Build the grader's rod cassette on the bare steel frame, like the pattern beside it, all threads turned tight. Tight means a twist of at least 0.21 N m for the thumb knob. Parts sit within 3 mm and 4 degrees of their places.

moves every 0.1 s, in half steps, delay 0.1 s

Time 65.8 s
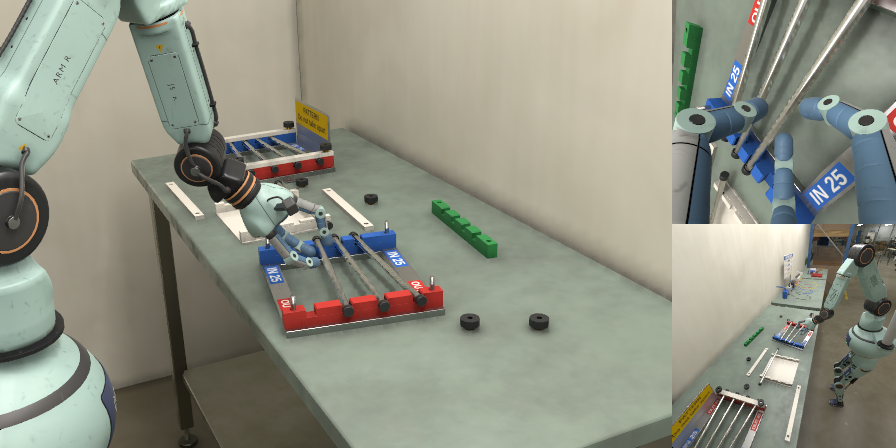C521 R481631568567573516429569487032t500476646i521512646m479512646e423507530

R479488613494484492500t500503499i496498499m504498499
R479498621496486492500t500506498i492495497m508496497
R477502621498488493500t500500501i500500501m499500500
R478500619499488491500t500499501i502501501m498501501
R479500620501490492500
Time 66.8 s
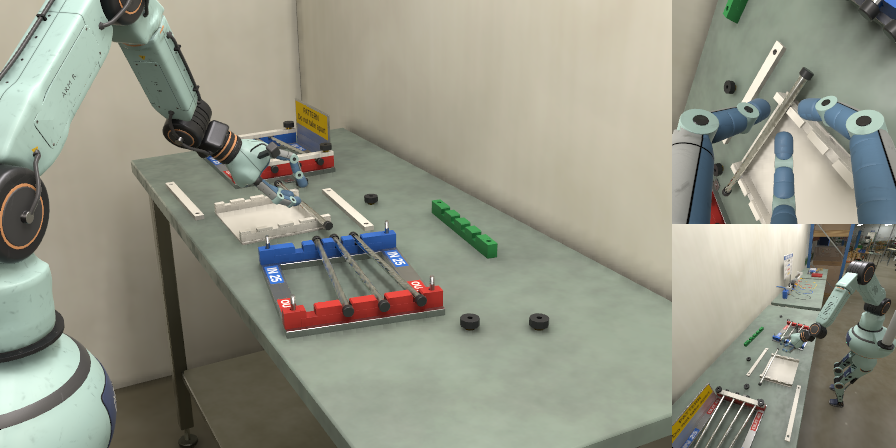C521 R469628631571565527441576472028t500478647i519511647m481511646e412523555

R480508611508496496500
R483522597508498496500
R488534568507498498500
R495544534
R501534511
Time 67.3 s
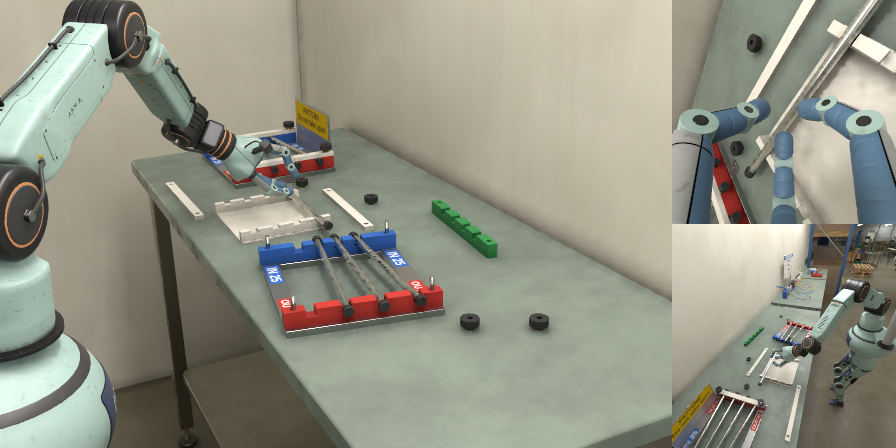C521 R465633656572562531444579475028t500478647i519511647m481511646e408541568

hold
hold
R503504499
R509522503
R518538508
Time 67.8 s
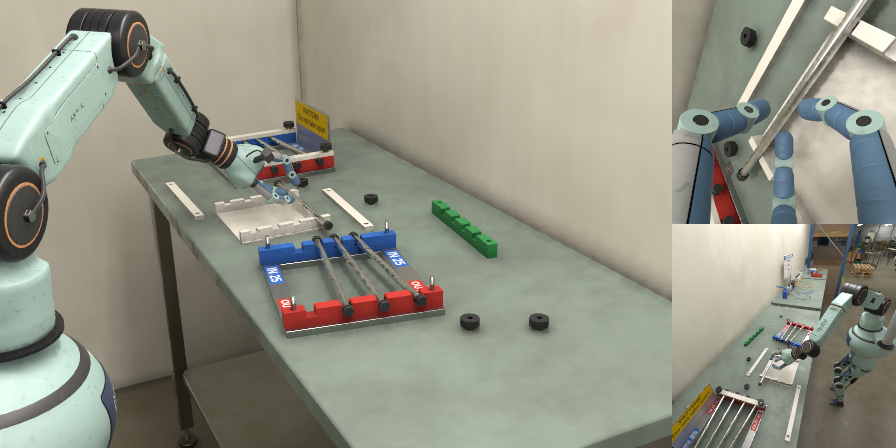C521 R465637657572561532444579475028t500478647i519511647m481511646e408545570

R520542509
R519538506
R511522504
hold
hold
